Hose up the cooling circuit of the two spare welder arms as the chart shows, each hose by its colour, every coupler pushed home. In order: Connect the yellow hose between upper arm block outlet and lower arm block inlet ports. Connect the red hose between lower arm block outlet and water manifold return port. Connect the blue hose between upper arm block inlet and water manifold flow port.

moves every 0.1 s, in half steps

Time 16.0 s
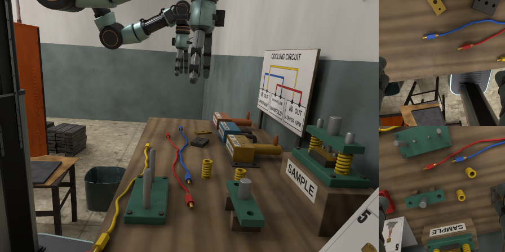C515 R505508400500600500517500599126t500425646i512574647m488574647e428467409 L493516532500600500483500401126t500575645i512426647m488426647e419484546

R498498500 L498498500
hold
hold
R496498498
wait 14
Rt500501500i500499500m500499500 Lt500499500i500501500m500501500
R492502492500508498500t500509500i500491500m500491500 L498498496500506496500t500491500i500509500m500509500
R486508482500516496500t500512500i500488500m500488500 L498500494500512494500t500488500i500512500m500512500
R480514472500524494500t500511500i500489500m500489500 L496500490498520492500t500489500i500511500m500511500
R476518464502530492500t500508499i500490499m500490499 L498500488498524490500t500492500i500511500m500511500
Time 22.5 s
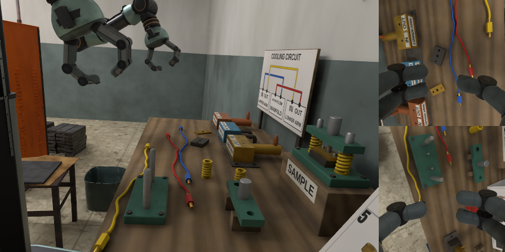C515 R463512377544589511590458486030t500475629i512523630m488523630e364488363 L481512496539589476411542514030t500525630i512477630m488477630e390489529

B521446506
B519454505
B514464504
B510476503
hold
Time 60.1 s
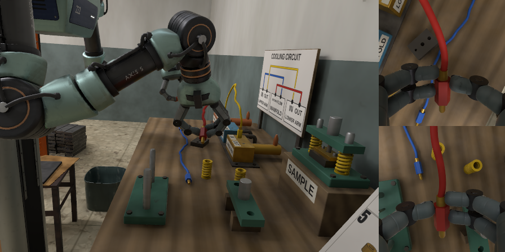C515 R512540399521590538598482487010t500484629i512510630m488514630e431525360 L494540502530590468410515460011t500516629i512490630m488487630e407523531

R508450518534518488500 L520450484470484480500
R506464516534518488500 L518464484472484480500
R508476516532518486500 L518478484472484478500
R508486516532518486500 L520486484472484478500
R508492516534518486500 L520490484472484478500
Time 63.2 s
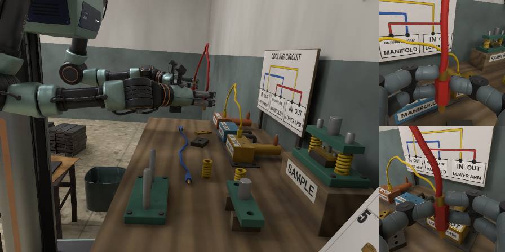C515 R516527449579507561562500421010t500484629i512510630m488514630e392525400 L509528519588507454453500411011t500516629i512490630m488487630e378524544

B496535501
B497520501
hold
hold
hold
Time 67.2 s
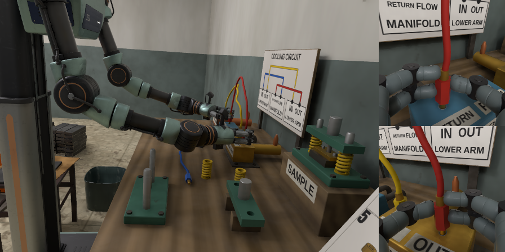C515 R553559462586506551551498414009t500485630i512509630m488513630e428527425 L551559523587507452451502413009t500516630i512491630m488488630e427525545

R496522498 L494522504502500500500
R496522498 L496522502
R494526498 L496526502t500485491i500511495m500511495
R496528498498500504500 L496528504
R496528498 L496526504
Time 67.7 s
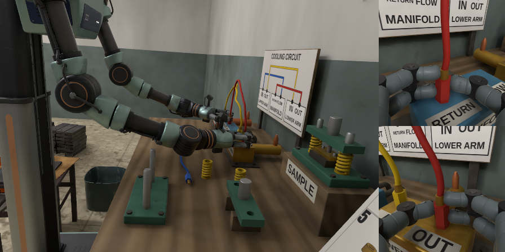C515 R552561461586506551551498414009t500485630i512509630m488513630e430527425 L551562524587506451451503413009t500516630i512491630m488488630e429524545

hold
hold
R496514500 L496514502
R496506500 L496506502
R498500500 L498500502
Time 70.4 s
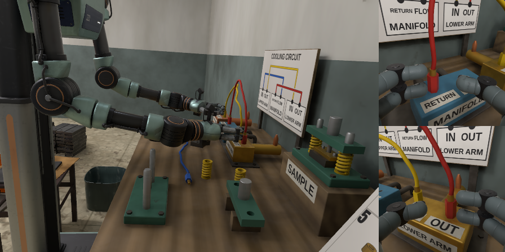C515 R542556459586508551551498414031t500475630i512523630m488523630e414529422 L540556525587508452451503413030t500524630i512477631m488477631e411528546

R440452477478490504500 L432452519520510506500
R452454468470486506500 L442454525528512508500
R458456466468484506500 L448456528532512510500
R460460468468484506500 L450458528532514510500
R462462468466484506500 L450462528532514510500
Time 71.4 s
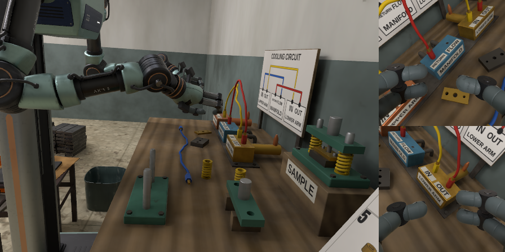C515 R519538445567548556574464442031t500475630i512523630m488523630e404521390 L513538538572548450432534435030t500524630i512477631m488477631e392523571

R472492478466484508500 L466492518534514512500
R472492480468484508500 L466492518534514510500
R472492480466482506500 L466494518532514510500
R474492480466482506500 L466494518532514510500
R474492480466484508500 L466494518532512510500
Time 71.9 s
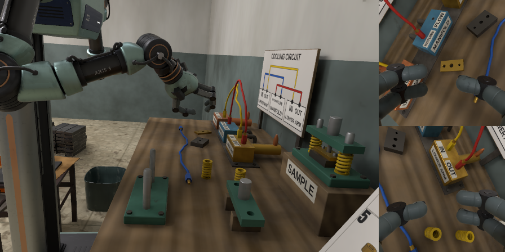C515 R511537439555570547584454470031t500475630i512523630m488523630e408518383 L503537543559570460420544459030t500524630i512477631m488477631e393520578

R474494482466484508500 L466492518534512512500
R472494482466484508500 L466492518534514512500
R472494482466484508500 L466494516532514510500
R474494482468486506500 L468494516530512510500
R476494484472486506500 L470494514528510510500
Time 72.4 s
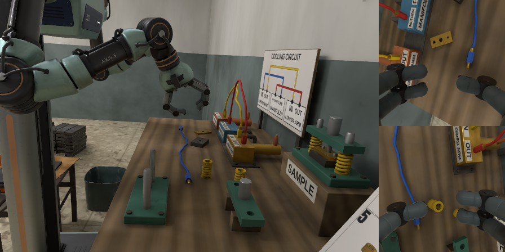C515 R504536433544585530589455496031t500475630i512523630m488523630e412520387 L494536548548585477412545482030t500524630i512477631m488477631e396522575

R478494486476488506500 L474496512524508508500
R484496490482492504500 L480498508518506506500
R490498494490496502500 L488498504510504504500
R496498498496498502500
hold
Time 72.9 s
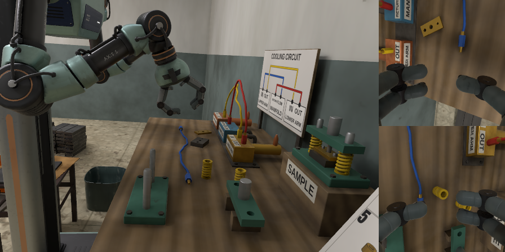C515 R501536431540589521590458508031t500475630i512523630m488523630e414523392 L490536551543589487410542492030t500524630i512477631m488477631e397524570

L500498500
B501499499
B504492495
B510482489
B514476485
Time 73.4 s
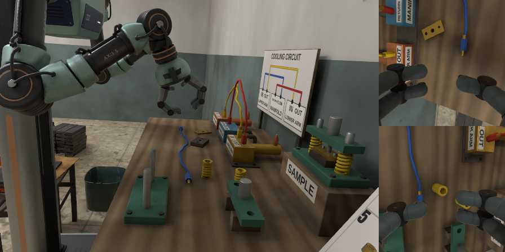C515 R501535427540590520591458507031t500475630i512523630m488523630e415523389 L493536547543589485410543493030t500524630i512477631m488477631e401524566

B512480487
hold
hold
hold
hold
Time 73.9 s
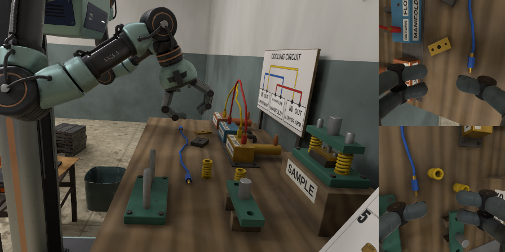C515 R505536418540590520591458504031t500475630i512523630m488523630e416523384 L499536538542589485409542495030t500524630i512477631m488477631e406524562

hold
hold
hold
hold
hold
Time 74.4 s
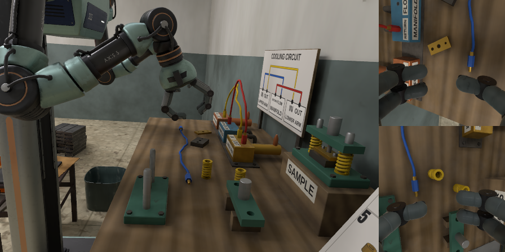C515 R505536418540590519591458505031t500475630i512523630m488523630e416523384 L499536538542589485409542495030t500524630i512477631m488477631e407524561

hold
R498514502496500506500 L498514500502500506500
R502534500494502514500 L500532498504498514500
R502554502492502520500 L502554498508496522500
R502566502488502526500 L500566500510496528500
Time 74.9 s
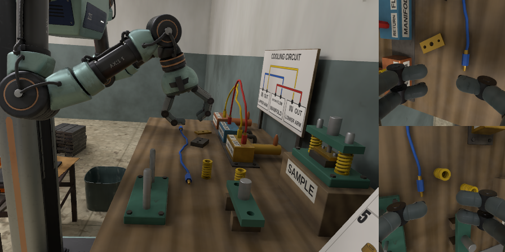C515 R505542419533593516594466505031t500475630i512523630m488523630e418526394 L498542539535593488406534495030t500524630i512477631m488477631e409527553

R500576504484502530500 L498578498510498532500
R498582506484502530500 L496582498512498534500
R498586506486502530500 L496586498512496532500
R500582504488502526500 L498582498510496528500
R500568502490500520500 L498570498508498522500
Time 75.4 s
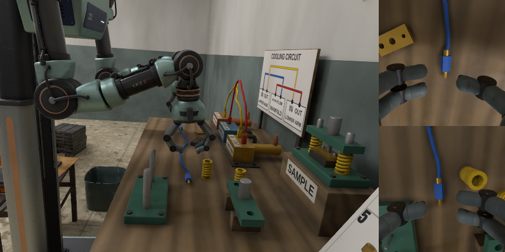C515 R504564420506600504600494506031t500475630i512523630m488523630e425529413 L497565539507600497400506495030t500524630i512477631m488477631e417529536

R500548502492500512500 L500548498506498514500
R498526502 L498524500
R496506500498500502500
hold
L498498500
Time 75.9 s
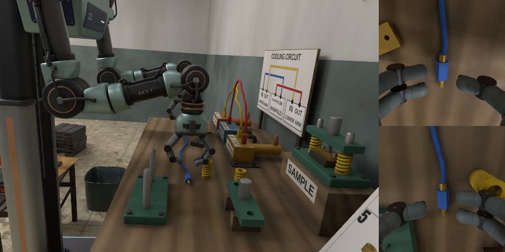C515 R504571420500600500600500507031t500475630i512523630m488523630e426528416 L497571538500600500400500494030t500524630i512477631m488477631e419528534

R500498500500502500500t500497500i500503500m500503500
R500496498500508500500 L498500500
R500492498500516500500t500498500m500502500 L498502498
R500488496500526498500 L496504498
R502488494500532498500 L496506498
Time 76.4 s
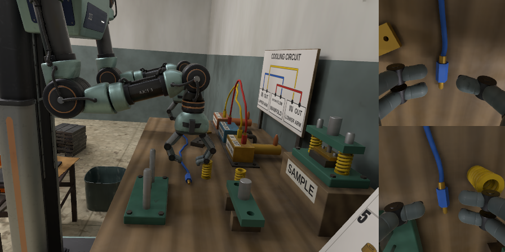C515 R504570420500600500600500499036t500473629i512526631m488526630e427528415 L497572538500600500400500494030t500524630i512477631m488477631e419528534

R500494494500536500500 L496506498
R502500494500538500500 L498506498
R502504494500538500500 L498508500
R500506496500534500500 L498508500
R498508498500526500500 L496508500
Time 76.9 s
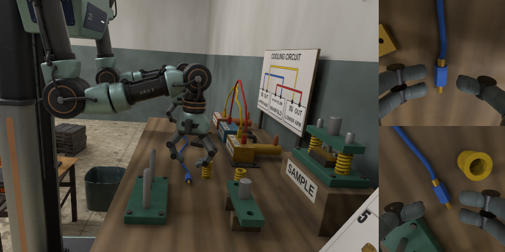C515 R505570418500600500593500463036t500473629i512526631m488526630e428528414 L497575538500600500400500494030t500524630i512477631m488477631e418529533

R498514498500518500500 L498508500
R498526498500510500500 L498514500
R498536500 L498520500
R498540500 L498524500
R498536500 L498522502
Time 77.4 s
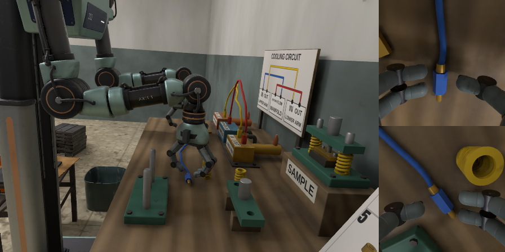C515 R505578418500600500589500455036t500473629i512526631m488526630e427528413 L497579538500600500400500494030t500524630i512477631m488477631e418529533

R492528502 L498516502
R484518504 L498512500
R476506504500498498500
R472500504500496498500 L498504500
R472498504500492500500
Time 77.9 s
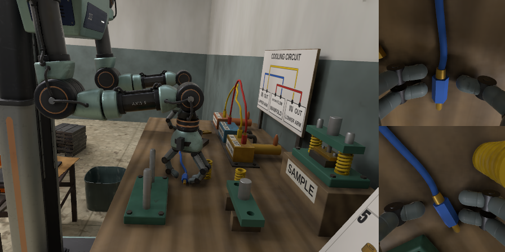C515 R502582418500600500590500456036t500473629i512526630m488526630e422529414 L497582538500600500400500494030t500524630i512477631m488477631e417529534

R474498504500486500500 L498502500
R474500504500480500500
R474500506500478500500
R478502506500482500500 L498502500
R484504504500486500500 L498504500
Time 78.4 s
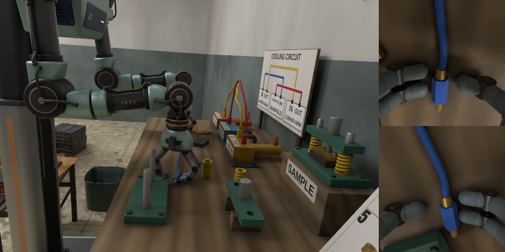C515 R495583420501600500596499471035t500473629i512526630m488526630e415529416 L497583538501600500400501494030t500524629i512477631m488477631e417529534

hold
hold
R496504500t500499501
Rm500500501
Rt500505501i500496501m500496501 Lt500495500i500504500m500504500
R502502498 Li500505500m500505500
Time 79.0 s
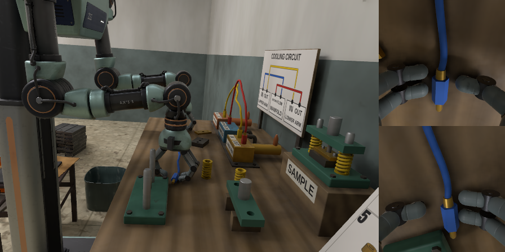C515 R494583420501600500597499474032t500475629i512525630m488525630e415529416 L497583538501600500400501494027t500522629i512478630m488479630e417529534

R510504494i500495500m500495500 Lt500495500
Ri500495500m500495500 Li500504500m500505500
Ri500495500m500495500 Lt500498501i500504501m500504501
R500502498t500502500 Lt500498501i500504501m500504501
R500502498500500500500t500502500i500495500m500495500 Lt500497501i500504501m500504501
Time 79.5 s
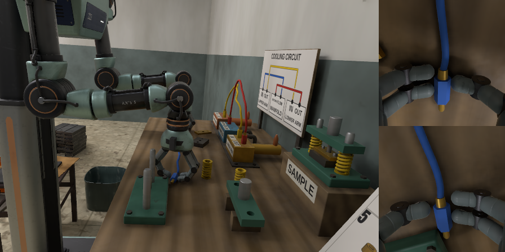C515 R496583419500600500597500474022t500479629i512518630m488518630e416529415 L497583538501600500400501494017t500518629i512484630m488484630e417529534

Rt500503500i500495500m500495500 Lt500497500i500505500m500505500
Rt500504500 Lt500501500i500505500m500501500
Ri500496501m500496501 Li500505500m500499500
R498498500t500499501i500496501m500501501 L498500500t500499500i500500499m500501500
R498482500i500495500m500501500 L496480500t500496499i500501499m500503499
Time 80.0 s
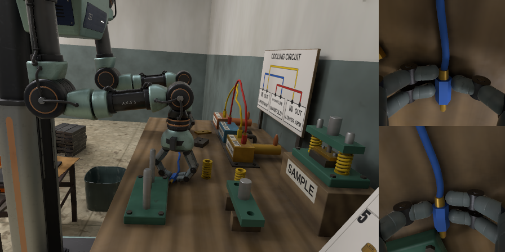C515 R496582419500600500597500474015t500481630i512511631m488515631e416529415 L497582538500600500400500494014t500518629i512488630m488486631e417529534

R498460500t500498500i500495500 L496458500t500492497i500503498m500506498
R500440500i500495500 L498442500498500500500t500491495i500506497m500508496
R500434502504500498500i500495500 L500434498496498498500
R504428506510504494500t500506498i500498498m500497499 L502428496490494494500t500491495i500507496m500508496
R506426510516508490500t500506500i500498500m500497500 L506424492482490490500i500507497
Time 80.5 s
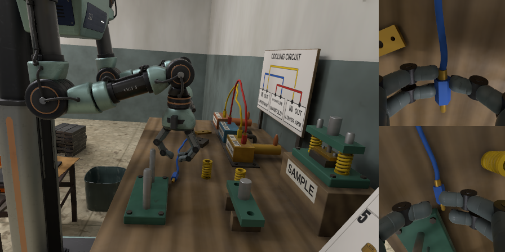C515 R497566420504600505596498472010t500482629i512505630m488514630e418529413 L497566537504600495400503491011t500516629i512489630m488487630e418529536

R510424512522510484500t500507500m500495500 L508422488476486486500
R512420514528512482500t500505501m500496501 L508418488472484484500
R512418516530512482500t500505500m500495500 L508418486470482482500
R512420518528512482500t500505500m500495500 L508420486470482482500
R514426518528512480500t500505500m500495500 L508428486470484482500
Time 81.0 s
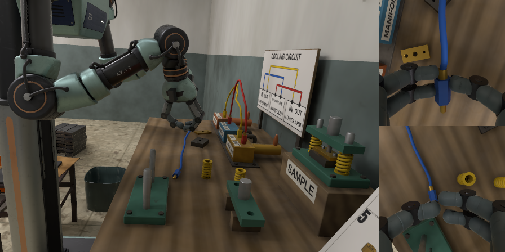C515 R501545425522594526591490461000t500491629i512504631m488508631e419527397 L500545533521594473405514474011t500516629i512489630m488487630e418527552

R514434518530512480500t500504500m500496500 L510436486468484482500
R512446518530512480500t500501499i500498499m500499499 L510446484468482480500
R512460520530512480500t500504497i500496497m500496497 L508458484468482480500
R512472520530512480500t500507495i500493496m500494496 L508472484468482482500
R514480520530512480500t500507495m500494497 L510480484468482482500
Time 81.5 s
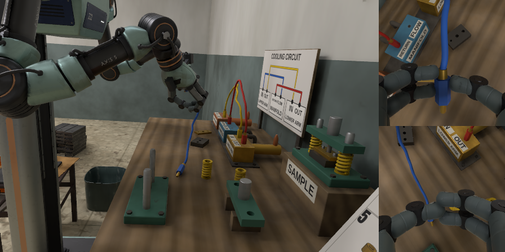C515 R505534430539581544585487449000t500494628i512502629m488503629e414520378 L504534529540580455412519456011t500516629i512489630m488487630e410520571

R514488520530512480500t500503499i500497499m500498500 L510488484470482480500
R514492520530512480500t500499501i500501500m500501501 L510492484470482480500
R514494518528512480500 L510494484470482480500
R514494518528512480500 L510492484470482480500
R514494520528512478500i500499500 L510492484470482480500
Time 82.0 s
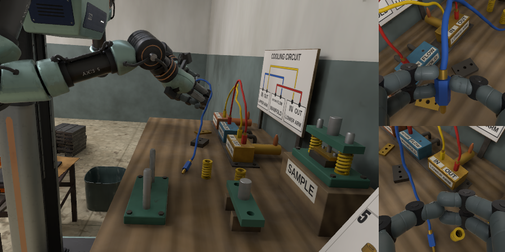C515 R510531436559556558575488435000t500494628i512503630m488504630e404517374 L508531524562555444426518436011t500516629i512489630m488487630e397517575

R514492520528512478500i500499500 L510494484470482480500
R514494520528512480500 L510494484470482480500
R514494520530512480500 L510494482470482480500
R514492520528512480500 L510492482470482482500
R514494520528512480500 L510492482470482482500
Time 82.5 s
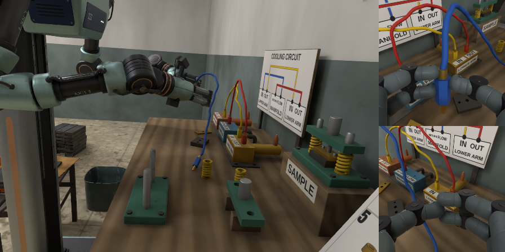C515 R514529441573529562566493425000t500494628i512503630m488504630e395521386 L511529520578528444440509421011t500516629i512489630m488487630e388520564

R514494520528512482500 L510492482472484482500
R512494520526512482500 L510494482474486482500
R510494516520508486500 L508494486478488486500
R506496512514506490500 L504496490484490490500
R504496506508504494500 L502496494492494494500
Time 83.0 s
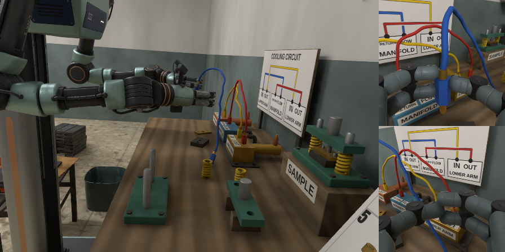C515 R518528446581507559559500419000t500494628i512503630m488504630e392524401 L514528516586508450450500413011t500516629i512489630m488487630e384524548

L500498498
R498498500
hold
hold
hold
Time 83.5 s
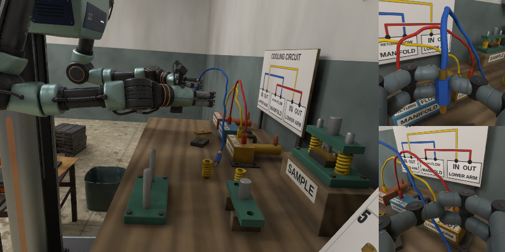C515 R518528446581507558559500419000t500494628i512503630m488504630e392524402 L514528516587507450450500413011t500516629i512489630m488487630e384524547

hold
L496498498
hold
hold
hold
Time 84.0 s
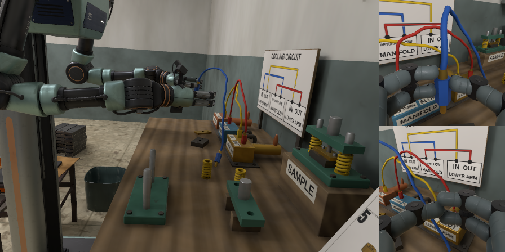C515 R518528446581507558559500419000t500494628i512503630m488504630e392524402 L513528516586507450450500413011t500516629i512489630m488487630e383524546

R502512500494496504500t500499500i500501500m500501500 L500498500
R504526500488494508500t500492502i500509501m500509501
R508542498482490510500t500485503i500517501m500514501
R510552498478488514500t500484501i500515500m500515500
R512558498476486516500i500513500m500513500 L498498500
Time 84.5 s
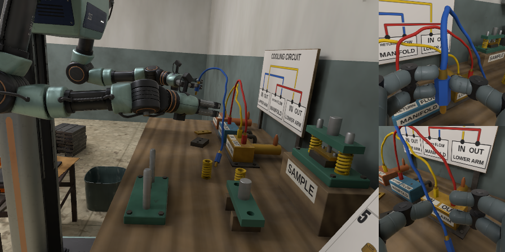C515 R520538446575522563565494424021t500479631i512518631m488517630e396525400 L514528516586507450450500413011t500516629i512489630m488487630e384524546

R514560498474486516500t500494499m500508500
R514562498474486516500
R512560500474486518500
R512560500474486518500
R512560500474486516500
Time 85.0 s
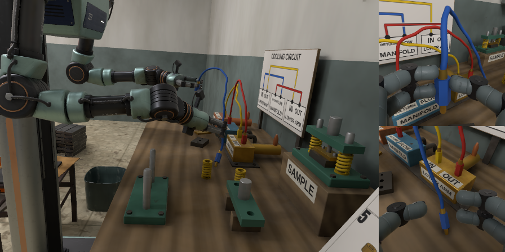C515 R523555445561547563576489436031t500475630i512523631m488523630e407527401 L514528516587507450450500413011t500516629i512489630m488487630e384524547

R512560500474486516500
R510556500476486516500
R510548502478488514500
R510542504482492510500
R510532510490496506500
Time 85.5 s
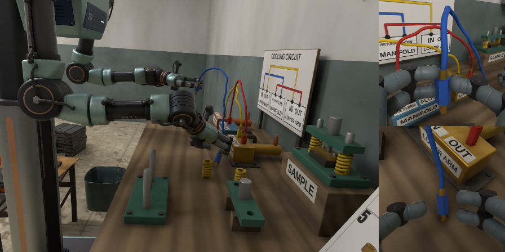C515 R526569446549565559583487446031t500475630i512523631m488523631e418529406 L514528516587507450450500413011t500516629i512489630m488487630e384524547

R510526514494498504500
R512520516
R514518516
R512518516500500500500
R512516516
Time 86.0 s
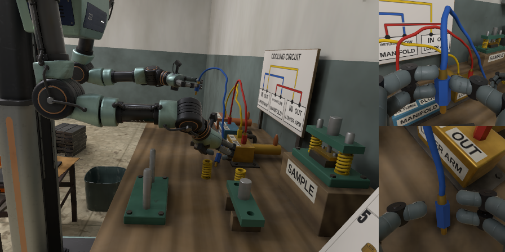C515 R530575450547567558584487447031t500475630i512523631m488523631e423529412 L514528516586507450450500413011t500516629i512489630m488487630e383524547

R506510510
hold
hold
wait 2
Rt500507500i500496500m500496500
R498496498t500508500i500495500m500495500
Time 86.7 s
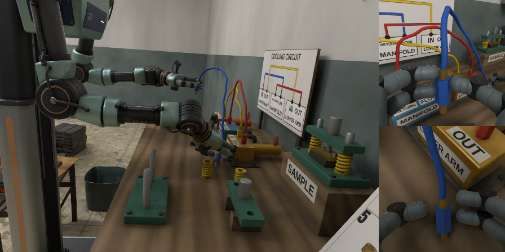C515 R530576451547567558584487447030t500476630i512523631m488523631e424529413 L514528516586507450450500413011t500516629i512489630m488487630e383524547

Ri500495500m500495500
Ri500495500m500495500
Ri500495500m500495500
Rt500502500i500495500m500495500
Rt500502500i500495500m500495500
